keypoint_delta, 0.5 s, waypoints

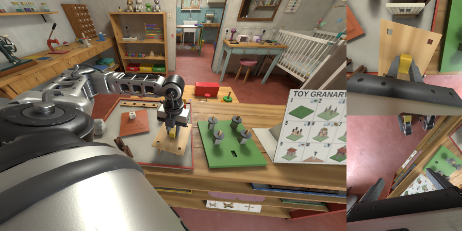R 362 95 -7, 0 100 0, -73 0 69, 110. L 0 383 309, 0 100 0, 95 0 -32, 26. Base. Head 43 43. Camera 481, 0 68 73, 100 0 0

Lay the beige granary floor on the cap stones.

R500500500 L605448520473500501533501502 B500500500 E500500
